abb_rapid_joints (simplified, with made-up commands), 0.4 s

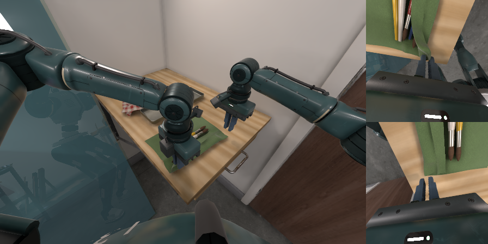R joints 79 24 -73 82 78 -101 -83, 519 -105 881, -1 -1 -100, 67 74 -1, 9. L joints 105 26 -105 120 98 -77 49, 341 56 883, -1 1 -100, -67 -74 0, 8. Torso joints 315. Base. Head 8 42. Camera 112 12 1250, 74 10 -67, 14 -99 0
T_ROB_R: MoveAbsJ [78.6,23.7,-73.1,81.9,77.9,-101.0,-82.5], v10, fine, tool0;
T_ROB_R: g_MoveTo 9.5;
T_ROB_L: MoveAbsJ [104.9,25.9,-104.9,119.9,98.1,-76.7,49.1], v10, fine, tool0;
T_ROB_L: g_MoveTo 8.4;
Set_torso [315.5];
Set_base [0.0,0.0,0.0];
Set_head [7.9,41.9];

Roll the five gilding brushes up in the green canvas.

T_ROB_R: MoveAbsJ [78.8,21.3,-73.1,79.0,77.3,-100.8,-79.8], v40, fine, tool0;
T_ROB_R: g_MoveTo 27.9;
T_ROB_L: MoveAbsJ [105.1,26.4,-104.6,118.8,98.6,-77.2,47.7], v20, fine, tool0;
T_ROB_L: g_MoveTo 29.9;
